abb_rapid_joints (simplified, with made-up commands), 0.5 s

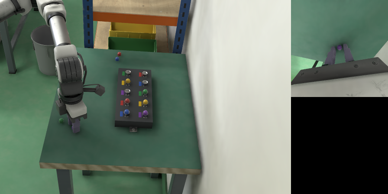R joints -43 100 93 127 84 81 78, 598 -133 818, 0 0 -100, 31 -95 0, 26. Torso joints 551. Camera 577 -927 1701, 21 69 -69, 97 -22 8
MoveAbsJ [-43.0,100.3,93.5,127.5,84.0,81.2,78.2], v10, fine, tool0;
g_MoveTo 25.6;
Set_torso [551.3];

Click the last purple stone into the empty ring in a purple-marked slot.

MoveAbsJ [-43.0,100.4,93.4,127.5,83.9,81.3,78.3], v10, fine, tool0;
g_MoveTo 0.0;
